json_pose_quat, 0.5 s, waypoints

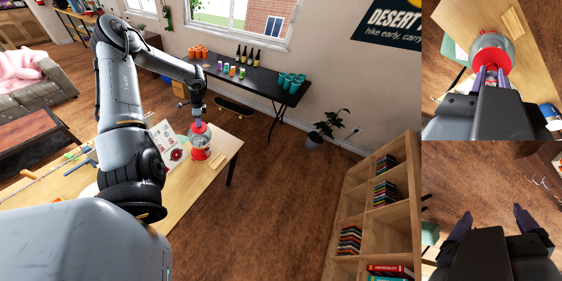R 602 -233 128, 0 0 -100, 0 -100 0, 94. L 212 690 292, 0 0 -100, -13 -99 0, 27. Base. Head 80 50. Camera 173 76 867, 11 63 -77, 98 -18 0
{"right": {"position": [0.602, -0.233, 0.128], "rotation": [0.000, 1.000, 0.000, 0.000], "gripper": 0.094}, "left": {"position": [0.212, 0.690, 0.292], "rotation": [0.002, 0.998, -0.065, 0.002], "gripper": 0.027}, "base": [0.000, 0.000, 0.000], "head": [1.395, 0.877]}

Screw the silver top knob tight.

{"left": {"rotation": [0.003, 0.833, -0.553, 0.002], "gripper": 0.018}}
